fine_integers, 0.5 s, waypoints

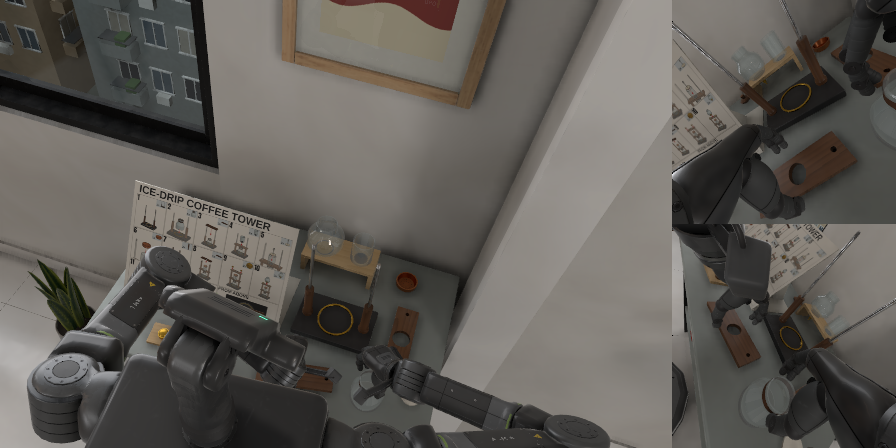R 332 -223 831, 0 0 -100, 83 56 0, 58, tips 15 12 124, 24 85 126, 6 84 125, -10 40 65, -21 39 59. L 341 -48 788, 0 0 -100, -100 -8 0, 72, tips 15 -3 124, 24 -90 125, 7 -90 125, -10 -40 67, -22 -39 60. Base. Camera -253 -151 2037, 64 6 -76, 20 -98 9
33190,-22319,83125,14740,27739,-56,5753,1521,1184,12446,2378,8482,12558,615,8392,12536,-992,4018,6522,-2093,3907,5903,34094,-4768,78761,-23078,21286,38,7198,1516,-343,12417,2382,-9039,12540,654,-9042,12528,-995,-4020,6654,-2165,-3912,6000,0,0,0

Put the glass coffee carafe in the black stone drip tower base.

33145,-22300,82644,14737,27733,-42,5150,1512,1426,12441,2379,8082,12558,617,7939,12533,-993,4018,6612,-2055,3909,5990,34088,-4765,78761,-23077,21286,38,7212,1526,-361,12486,2379,-9047,12538,680,-9028,12529,-997,-4021,6655,-2144,-3913,6012,7,16,2
